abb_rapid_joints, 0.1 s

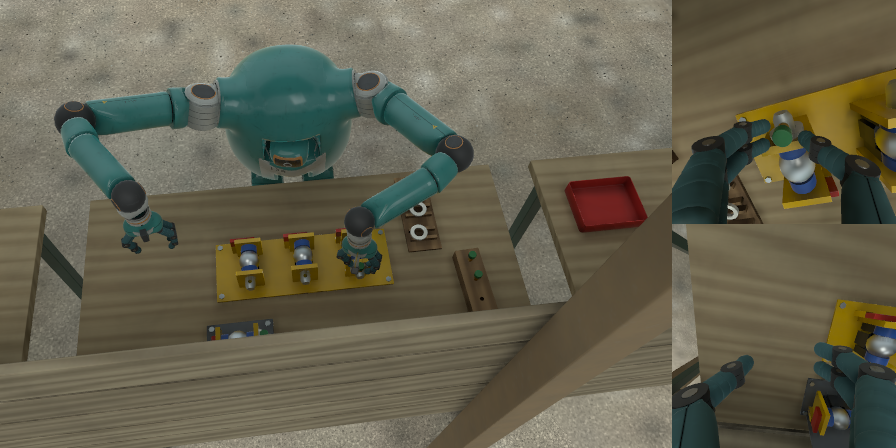R joints 120 99 -86 109 110 -95 -65, 424 -373 205, -1 0 -100, -19 98 0, 66, tips 0 -42 146, 12 41 147, -12 41 147. L joints 113 60 -84 102 -80 86 -44, 491 152 109, 1 6 -100, -33 -94 -6, 30, tips 0 24 145, 12 -23 147, -12 -23 146. Torso joints 437. Base. Camera 1164 -25 1558, -48 8 -87, 12 99 2
T_ROB_R: MoveAbsJ [119.8,98.8,-86.0,108.8,110.3,-95.2,-65.0], vmax, fine, tool0;
T_ROB_R: g_MoveTo 66.0;
T_ROB_R: Set_thumb [0.0,-42.3,145.5];
T_ROB_R: Set_index [11.5,40.8,146.8];
T_ROB_R: Set_middle [-11.5,40.8,146.8];
T_ROB_L: MoveAbsJ [112.7,60.3,-83.9,102.1,-79.9,86.3,-44.3], vmax, fine, tool0;
T_ROB_L: g_MoveTo 29.9;
T_ROB_L: Set_thumb [0.0,24.1,145.0];
T_ROB_L: Set_index [11.5,-22.9,146.5];
T_ROB_L: Set_middle [-11.5,-22.8,146.0];
Set_torso [436.5];
Set_base [0.0,0.0,0.0];

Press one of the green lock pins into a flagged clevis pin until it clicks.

T_ROB_R: MoveAbsJ [119.6,98.7,-86.2,108.7,110.2,-95.0,-65.0], vmax, fine, tool0;
T_ROB_R: g_MoveTo 65.8;
T_ROB_R: Set_thumb [0.0,-42.0,145.5];
T_ROB_R: Set_index [11.5,41.4,146.8];
T_ROB_R: Set_middle [-11.5,41.4,146.8];
T_ROB_L: MoveAbsJ [115.6,60.8,-83.8,101.2,-77.2,88.2,-45.1], vmax, fine, tool0;
T_ROB_L: g_MoveTo 65.8;
T_ROB_L: Set_thumb [0.0,44.8,145.1];
T_ROB_L: Set_index [11.5,-39.9,146.5];
T_ROB_L: Set_middle [-11.5,-39.6,147.0];
Set_torso [437.6];
